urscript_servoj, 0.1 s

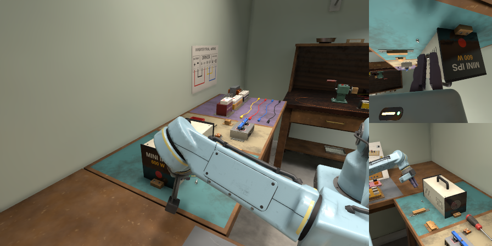R joints -85 90 -101 91 33 95 24, 513 308 880, 30 -50 -81, 86 51 0, 7. Torso joints 455. Camera 276 684 1209, 48 -79 -37, -86 -52 -1
servoj([-1.4761, 1.5755, -1.7685, 1.5840, 0.5779, 1.6579, 0.4219])
rq_move(229)
set_torso([0.455])

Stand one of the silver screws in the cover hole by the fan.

servoj([-1.4578, 1.4872, -1.8119, 1.5495, 0.4778, 1.7238, 0.3737])
rq_move(254)
